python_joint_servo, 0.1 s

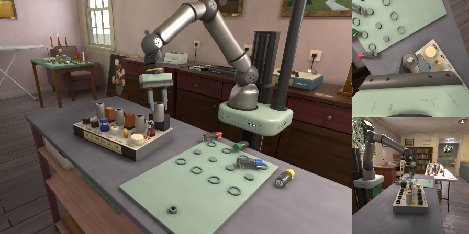R joints 40 34 42 93 -6 55 111, 598 -38 178, 12 29 -95, 92 -39 0, 38. Torso joints 476. Base. Camera 1120 555 460, -67 -65 -37, -70 71 2
arm.servo_j([0.703, 0.597, 0.730, 1.620, -0.103, 0.955, 1.942])
arm.gripper.move(0.038)
torso.move(0.476)
base.move(0.000, 0.000, 0.000)

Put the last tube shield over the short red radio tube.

arm.servo_j([0.743, 0.620, 0.714, 1.582, -0.105, 0.975, 1.915])
arm.gripper.move(0.028)
